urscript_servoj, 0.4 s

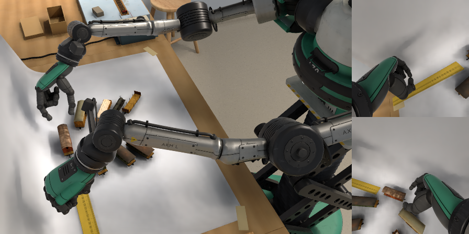R joints 72 22 -33 44 60 -62 10, 733 -212 72, -1 44 -90, 100 0 -1, 26, tips 15 18 124, 15 75 125, 6 43 74, -10 40 66, -22 39 60. L joints 80 -2 -39 35 23 -68 27, 739 65 80, -1 -3 -100, -100 -4 1, 0, tips 18 -37 107, 19 -53 108, 6 -44 74, -10 -40 66, -21 -39 60. Torso joints 255. Camera 669 494 723, -25 -65 -72, -94 35 1
servoj([1.2575, 0.3918, -0.5786, 0.7692, 1.0481, -1.0888, 0.1770]) # right
rq_move(186) # right
set_thumb([0.015, 0.018, 0.124]) # right
set_index([0.015, 0.075, 0.125]) # right
set_middle([0.006, 0.043, 0.074]) # right
set_ring([-0.010, 0.040, 0.066]) # right
set_little([-0.022, 0.039, 0.060]) # right
servoj([1.3973, -0.0308, -0.6729, 0.6140, 0.3967, -1.1900, 0.4738]) # left
rq_move(255) # left
set_thumb([0.018, -0.037, 0.107]) # left
set_index([0.019, -0.053, 0.108]) # left
set_middle([0.006, -0.044, 0.074]) # left
set_ring([-0.010, -0.040, 0.066]) # left
set_little([-0.021, -0.039, 0.060]) # left
set_torso([0.255])

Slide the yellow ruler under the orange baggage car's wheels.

set_index([0.014, 0.076, 0.125]) # right
set_ring([-0.010, 0.040, 0.065]) # right
servoj([1.3025, 0.0183, -0.6812, 0.7429, 0.3781, -1.2044, 0.5049]) # left
rq_move(182) # left
set_thumb([0.015, -0.017, 0.107]) # left
set_index([0.017, -0.078, 0.107]) # left
set_little([-0.021, -0.039, 0.059]) # left
